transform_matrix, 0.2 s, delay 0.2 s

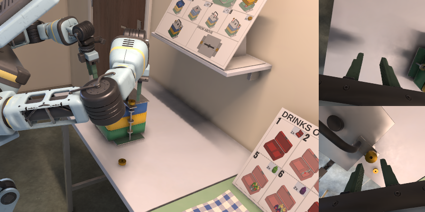R 540 -231 201, 0 0 -100, 84 -55 0, 36. L 554 159 129, 20 1 -98, 3 -100 0, 36. Base. Camera 46 -1097 711, 51 72 -48, 84 -54 9
right matrix: 0.547 0.837 0.002 0.540 0.837 -0.547 0.005 -0.231 0.005 -0.001 -1.000 0.201; gripper: 0.036
left matrix: 0.980 0.032 0.196 0.554 0.031 -0.999 0.008 0.159 0.196 -0.002 -0.981 0.129; gripper: 0.036
base: 0.000 0.000 0.000

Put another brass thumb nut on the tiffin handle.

right matrix: 0.739 0.674 0.005 0.496 0.674 -0.739 0.003 -0.291 0.005 0.001 -1.000 0.131; gripper: 0.050
left matrix: 0.980 0.032 0.196 0.553 0.031 -0.999 0.008 0.202 0.196 -0.002 -0.981 0.107
